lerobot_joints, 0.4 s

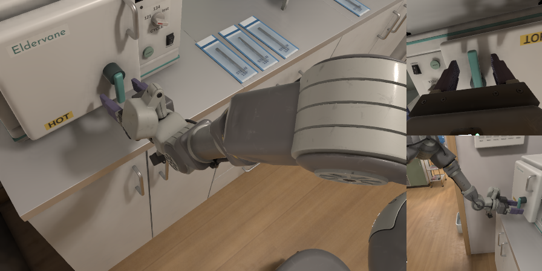R joints -50 73 -24 89 42 -46 6, 675 286 987, 96 4 -26, -4 100 1, 66. Torso joints 271. Camera 235 491 1549, 38 -41 -83, -62 -78 10
{"j1.pos": -49.8, "j2.pos": 73.2, "j3.pos": -23.5, "j4.pos": 89.0, "j5.pos": 41.7, "j6.pos": -45.9, "j7.pos": 5.6, "grip.pos": 70, "t1.pos": 270.5}

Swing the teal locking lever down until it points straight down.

{"j1.pos": -55.8, "j2.pos": 66.3, "j3.pos": -21.8, "j4.pos": 105.2, "j5.pos": 42.4, "j6.pos": -54.1, "j7.pos": 9.3, "grip.pos": 100, "t1.pos": 270.6}
